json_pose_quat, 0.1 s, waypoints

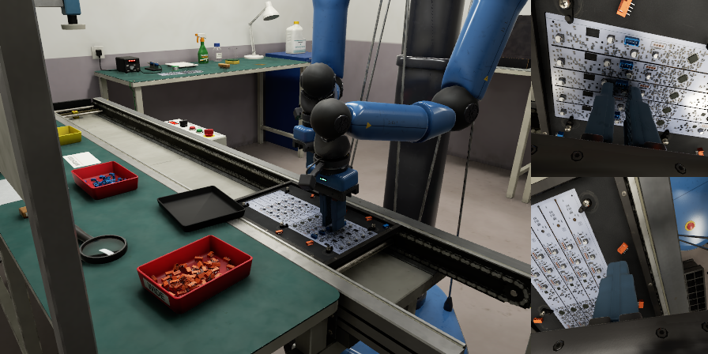R 345 -75 842, 0 0 -100, -95 31 0, 0. L 445 41 800, -12 2 -99, -17 -99 0, 16. Base. Camera 1154 443 1215, -72 -59 -37, -64 77 0
{"right": {"position": [0.345, -0.075, 0.842], "rotation": [0.001, -0.588, 0.809, -0.001], "gripper": 0.000}, "left": {"position": [0.445, 0.041, 0.800], "rotation": [0.003, -0.994, 0.086, 0.061], "gripper": 0.016}, "base": [0.000, 0.000, 0.000]}

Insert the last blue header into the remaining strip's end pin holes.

{"right": {"position": [0.345, -0.074, 0.842], "rotation": [0.002, -0.587, 0.810, 0.000]}, "left": {"position": [0.445, 0.041, 0.810], "rotation": [0.002, -0.995, 0.081, 0.061]}}
